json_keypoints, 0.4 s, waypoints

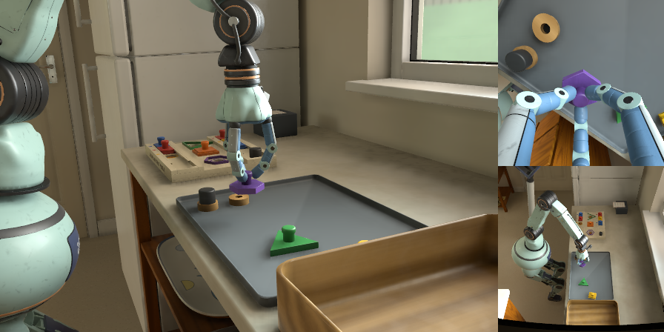R 340 -188 95, 0 0 -100, 25 -97 0, 16, tips 0 -15 145, 13 7 146, -15 9 146. Base. Camera 43 -945 321, 36 90 -26, 92 -38 -5
{"arm": {"points": [339.8, -188.6, 214.9, 335.1, -171.2, 94.9, 344.0, -205.7, 94.8], "thumb": [0.0, -15.3, 145.5], "index": [12.8, 6.8, 145.9], "middle": [-15.4, 8.6, 145.8]}, "base": [0.0, 0.0, 0.000]}

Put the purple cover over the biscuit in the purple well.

{"arm": {"points": [368.6, -28.4, 221.9, 364.1, -18.2, 101.9, 372.4, -37.6, 101.8], "thumb": [0.0, -7.6, 141.9], "index": [-0.1, 0.5, 138.9], "middle": [-2.0, 1.8, 138.8]}, "base": [0.1, 0.0, 0.000]}
